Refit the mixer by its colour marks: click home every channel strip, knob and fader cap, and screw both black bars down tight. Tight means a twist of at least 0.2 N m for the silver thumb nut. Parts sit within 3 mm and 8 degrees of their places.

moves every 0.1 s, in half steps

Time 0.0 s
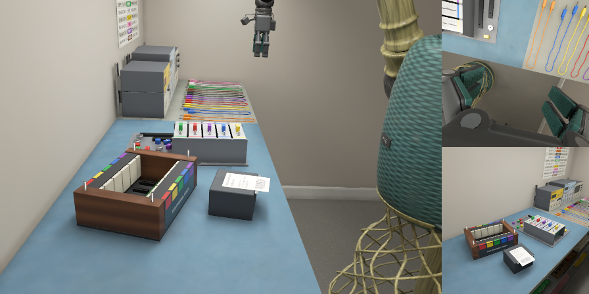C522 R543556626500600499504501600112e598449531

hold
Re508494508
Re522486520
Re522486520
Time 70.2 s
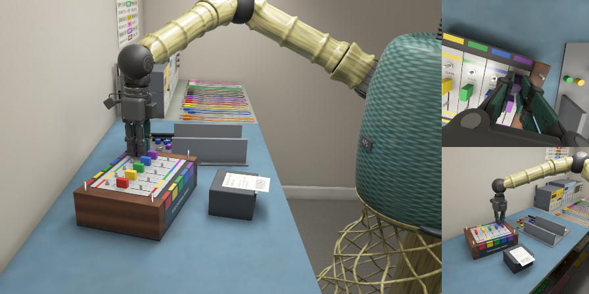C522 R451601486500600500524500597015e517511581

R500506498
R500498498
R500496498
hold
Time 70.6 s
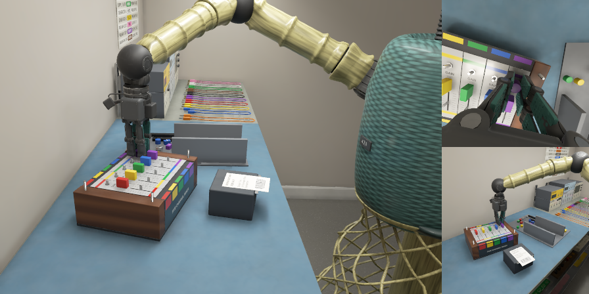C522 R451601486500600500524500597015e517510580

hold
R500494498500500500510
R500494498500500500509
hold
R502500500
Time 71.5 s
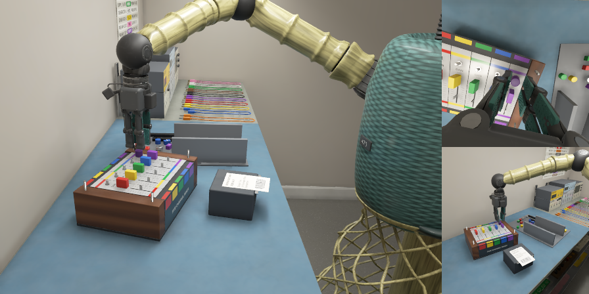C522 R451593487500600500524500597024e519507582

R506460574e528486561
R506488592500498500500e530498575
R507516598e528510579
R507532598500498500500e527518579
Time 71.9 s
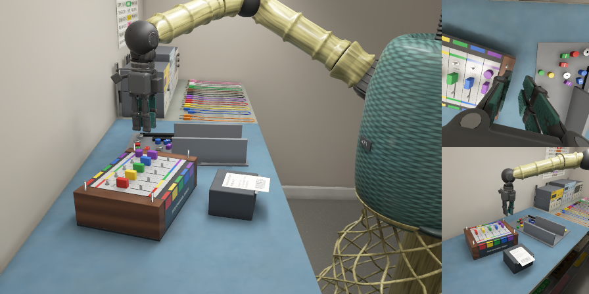C522 R452588503500600500523500597024e525506597

R508548592e521524570
R508564578e516530558
R506580560502498500500e505536542
R503590542e497540527
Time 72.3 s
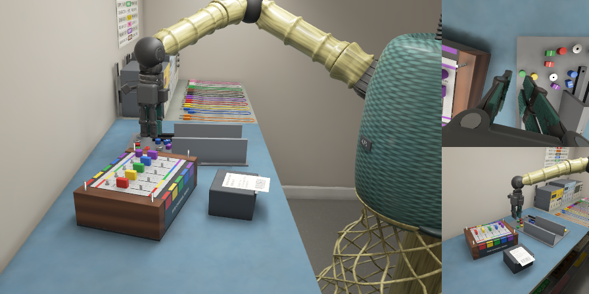C522 R453603523500600500522500598024e529512611

R501584524e492536513
R502566512500500500500
R502540502
R502518500
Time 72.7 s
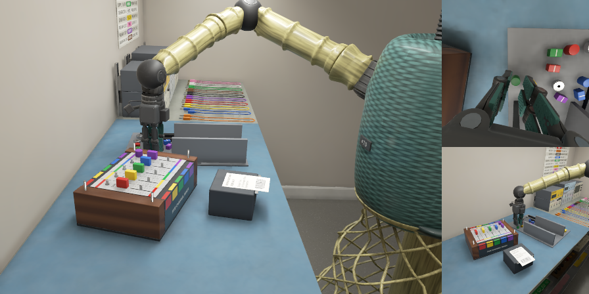C522 R454617526500600500522500598024e527518612

hold
hold
R500510500
R500520500
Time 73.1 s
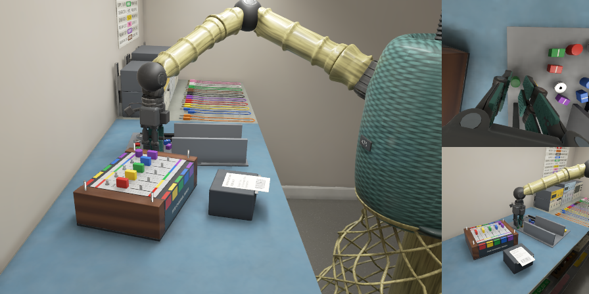C522 R454619526500600500522500598024e527519612

R500526500
R500524498
R500516498
hold
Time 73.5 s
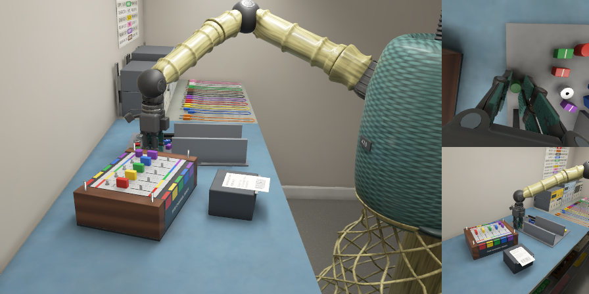C522 R453624526500600500522500598024e526520611

hold
R502498500
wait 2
R500498500500500500476
Re498506502
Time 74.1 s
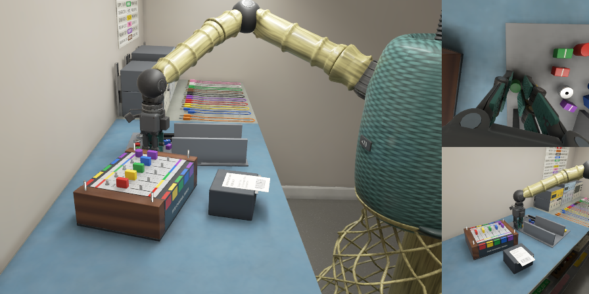C522 R453623526500600500522500598016e526520611

hold
hold
R500484498
R499456496
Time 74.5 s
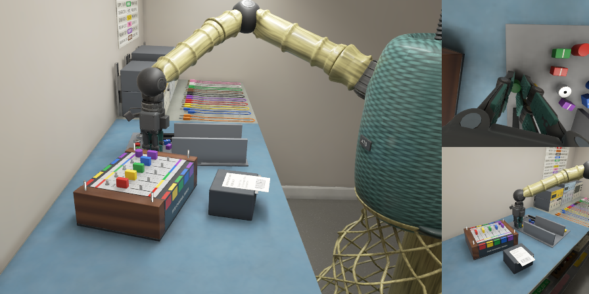C522 R453622527500600500522500598015e526520612

R501426490e512472500
R499408480e511466494
R495406464e505462477
R493412444e497462460
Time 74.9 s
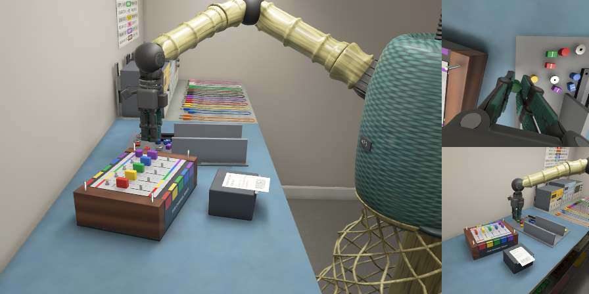C522 R453602521500600500522500598015e528513610

R490430427e485468444
R488452411500502500500e475476429
R487474399e469484417
R486490393500502500500e464496412
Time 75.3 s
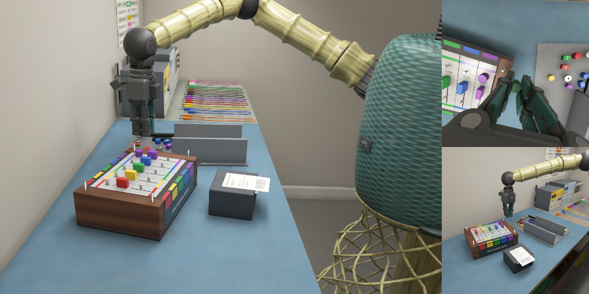C522 R450592501500600500523500597015e524507595

R486498393e466502412
R486504395e468506409
R487502397500502500500e472508411
R487504397e474512411
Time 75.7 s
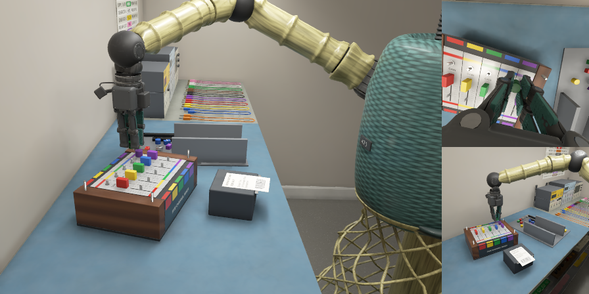C522 R448593481501600501524499597015e517508575

R488510411e480512422
R491512433e486512441
R497510460
R498504484
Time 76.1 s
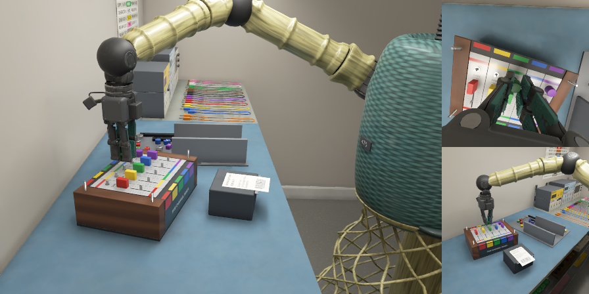C522 R446595466501600501524499597015e513511561

hold
hold
hold
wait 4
R502508502
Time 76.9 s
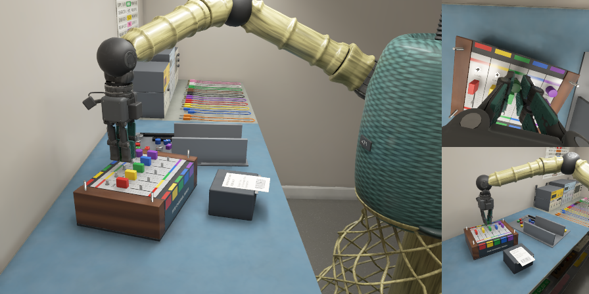C522 R445595466501600501524499597015e513511561

R502518502
R500522500
R500520500
R500522500
